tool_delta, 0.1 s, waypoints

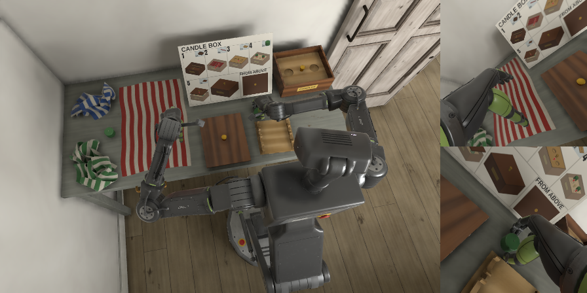R 166 1206 650, 0 100 2, -32 -2 95, 52, tips 15 13 124, 24 81 126, 6 80 125, -10 40 66, -21 39 60. L -179 1010 483, 0 100 0, 18 0 -98, 96, tips 15 12 123, 21 -106 124, 4 -106 125, -13 -107 122, -28 -104 102. Base. Camera 2052, -2 93 36, 100 2 0

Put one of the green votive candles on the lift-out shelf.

R500500501501500500501t500501500i500500500m500500500r500500500l500500500 L501500500500500500500 B501499500
